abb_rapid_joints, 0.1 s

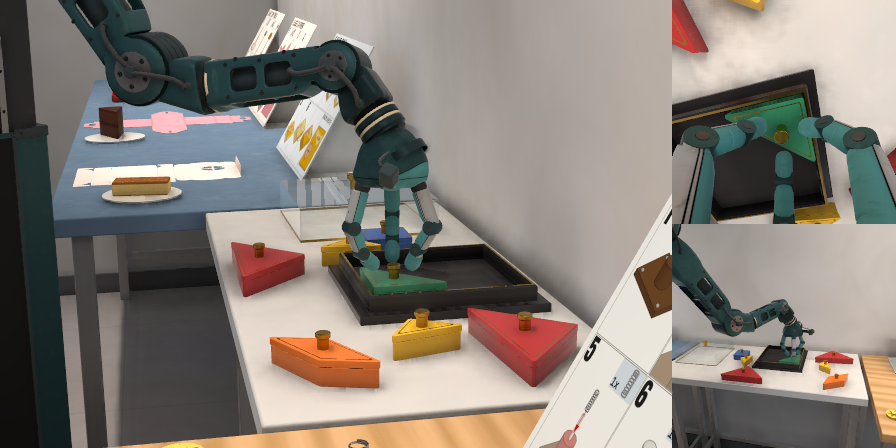R joints -29 28 70 -13 -60 -160, 549 231 72, 0 0 -100, -98 -20 0, 37, tips 0 -28 152, 22 13 152, -22 13 152. Torso joints 811. Base. Camera 1475 -763 439, -70 68 -23, 70 71 -2
MoveAbsJ [-28.6,27.8,70.3,-12.8,-59.9,-160.3], vmax, fine, tool0;
g_MoveTo 36.9;
Set_thumb [0.0,-28.4,152.1];
Set_index [22.5,13.0,152.1];
Set_middle [-22.5,13.0,152.0];
Set_torso [811.4];
Set_base [0.0,0.0,0.0];

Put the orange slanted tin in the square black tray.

MoveAbsJ [-25.7,28.1,73.5,-13.1,-63.5,-160.0], vmax, fine, tool0;
g_MoveTo 41.1;
Set_thumb [0.0,-28.8,152.1];
Set_index [24.5,14.4,152.1];
Set_middle [-24.8,14.4,152.1];
